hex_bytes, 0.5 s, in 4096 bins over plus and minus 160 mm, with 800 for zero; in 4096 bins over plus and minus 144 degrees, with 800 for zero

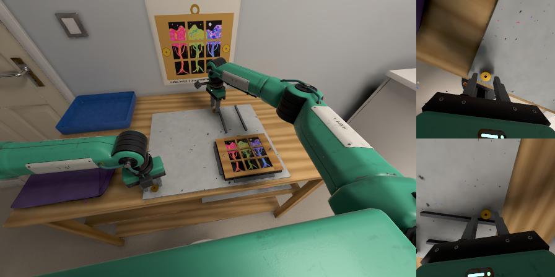R 37 509 668, -1 100 -1, -47 0 88, 38. L -192 510 229, -2 100 0, 92 2 40, 38. Base. Head -10 49. Camera 555, 0 75 66, 100 0 0

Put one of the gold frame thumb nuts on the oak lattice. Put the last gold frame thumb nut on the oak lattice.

7F78078CB800800800A797FC8108BD8007FE800A7B800800800800800
